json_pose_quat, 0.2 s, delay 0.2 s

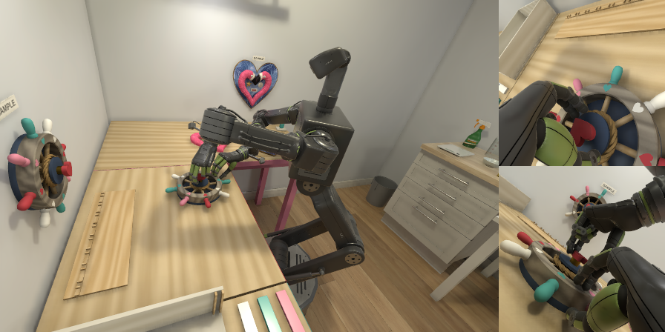R 387 59 39, 41 52 -75, 46 59 66, 31, tips 15 24 124, 24 70 125, 7 70 125, -10 41 66, -21 39 60. L 446 141 71, 1 0 -100, -14 -99 0, 52, tips 15 -14 124, 23 -80 125, 6 -80 125, -10 -41 66, -21 -39 60. Base. Camera 198 861 609, 6 -85 -52, -98 -16 15
{"right": {"position": [0.387, 0.059, 0.039], "rotation": [0.116, 0.303, 0.885, 0.334], "gripper": 0.031, "thumb": [0.015, 0.024, 0.124], "index": [0.024, 0.070, 0.125], "middle": [0.007, 0.070, 0.125], "ring": [-0.010, 0.041, 0.066], "little": [-0.021, 0.039, 0.060]}, "left": {"position": [0.446, 0.141, 0.071], "rotation": [0.001, 0.998, -0.068, 0.003], "gripper": 0.052, "thumb": [0.015, -0.014, 0.124], "index": [0.023, -0.080, 0.125], "middle": [0.006, -0.080, 0.125], "ring": [-0.010, -0.041, 0.066], "little": [-0.021, -0.039, 0.060]}, "base": [0.000, 0.000, 0.000]}

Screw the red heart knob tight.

{"right": {"position": [0.386, 0.058, 0.030], "rotation": [0.110, 0.308, 0.888, 0.324], "gripper": 0.016, "middle": [0.005, 0.057, 0.121], "little": [-0.022, 0.039, 0.059]}, "left": {"position": [0.445, 0.143, 0.072], "rotation": [0.002, 0.992, -0.126, 0.003], "thumb": [0.014, -0.013, 0.124], "index": [0.023, -0.081, 0.125], "middle": [0.006, -0.081, 0.125], "little": [-0.022, -0.040, 0.060]}}
